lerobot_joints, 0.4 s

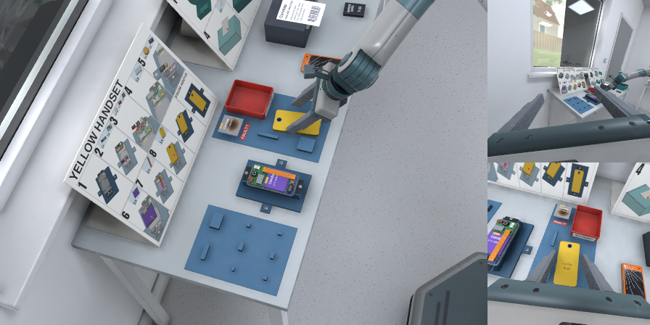R joints 100 53 -112 117 -124 61 73, 669 -279 38, 55 3 -84, 5 -100 0, 66. L joints 4 45 52 118 -68 79 -11, 472 463 287, 72 -69 -7, -65 -71 27, 128. Torso joints 596. Base. Camera 444 546 1407, 20 -43 -88, -96 -26 -10
{"right_j1.pos": 99.8, "right_j2.pos": 52.9, "right_j3.pos": -112.2, "right_j4.pos": 117.3, "right_j5.pos": -124.5, "right_j6.pos": 60.9, "right_j7.pos": 73.4, "right_grip.pos": 51, "left_j1.pos": 4.1, "left_j2.pos": 45.2, "left_j3.pos": 51.8, "left_j4.pos": 118.4, "left_j5.pos": -68.3, "left_j6.pos": 79.4, "left_j7.pos": -11.4, "left_grip.pos": 100, "t1.pos": 596.3, "forward.pos": 0.0, "left.pos": 0.0, "turn_left.pos": 0.0}

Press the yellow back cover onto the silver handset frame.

{"right_j1.pos": 98.1, "right_j2.pos": 52.9, "right_j3.pos": -112.3, "right_j4.pos": 117.0, "right_j5.pos": -126.3, "right_j6.pos": 60.3, "right_j7.pos": 74.1, "right_grip.pos": 51, "left_j1.pos": 4.1, "left_j2.pos": 45.2, "left_j3.pos": 51.8, "left_j4.pos": 118.4, "left_j5.pos": -68.3, "left_j6.pos": 79.4, "left_j7.pos": -11.4, "left_grip.pos": 100, "t1.pos": 596.3, "forward.pos": 0.2, "left.pos": -0.2, "turn_left.pos": 0.0}
